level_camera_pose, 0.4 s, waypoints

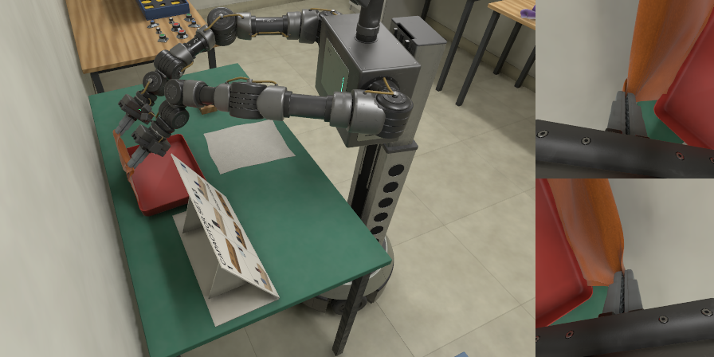R -510 863 1081, -65 61 -45, -56 -79 -27, 2. L -424 862 912, -65 61 -46, 55 79 27, 2. Base. Camera 1032, 0 71 70, 100 0 0
R373716520435561455444421473002 L394715478435561454555579527002 B500500500

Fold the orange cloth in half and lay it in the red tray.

R379717523437563455443423471000 L400717481437563455557577528004
